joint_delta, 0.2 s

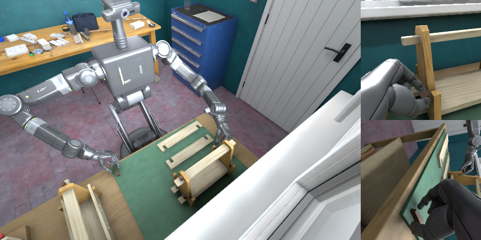R joints 7 87 -37 116 122 -22 -116, 383 -319 26, 62 3 -79, -5 100 0, 14, tips 15 26 124, 15 67 126, 7 44 74, -10 40 66, -21 39 59. L joints 37 35 -31 84 60 -30 21, 638 178 94, 35 -61 -72, -91 -4 -41, 1, tips 16 -34 125, 16 -57 126, 6 -45 63, -10 -42 56, -22 -42 51. Torso joints 284. Base. Camera 908 -284 880, -52 39 -75, 59 81 1

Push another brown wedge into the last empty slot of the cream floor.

R503492499496487497509499t500499500i500501500m500500500r500500500l501500500 L547491489470504408542499t501489497i502512496r500500500l500500500 B500500500
